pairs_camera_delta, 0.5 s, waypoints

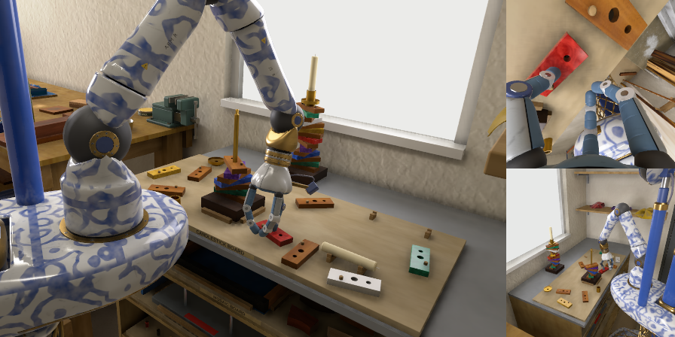R 18 135 897, -22 97 10, -53 -3 -85, 35, tips 0 -57 147, 9 5 147, -8 5 146. Base. Camera 499, 5 -93 -36

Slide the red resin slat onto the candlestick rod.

position x=+8 y=-1 z=+5 rotation rx=-0.2 ry=+0.0 rz=+0.1 grip=-1 thumb thumb_x=+0 thumb_y=+2 thumb_z=+0 index index_x=+0 index_y=+0 index_z=+0 middle middle_x=+0 middle_y=+0 middle_z=+0 | base forward=+0 left=+0 turn_left=+0.0
